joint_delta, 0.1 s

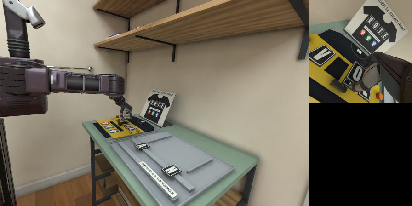R joints 87 6 -104 85 51 -71 87, 547 94 873, -1 -1 -100, 100 7 -1, 36, tips 13 7 105, 13 73 105, 6 38 53, -8 35 47, -18 35 43. Torso joints 627. Camera 180 -808 1186, 53 82 -21, 84 -53 6

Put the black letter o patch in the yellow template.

R468418508401490507488485t501512499i501489500m500500500r500500500l500500500
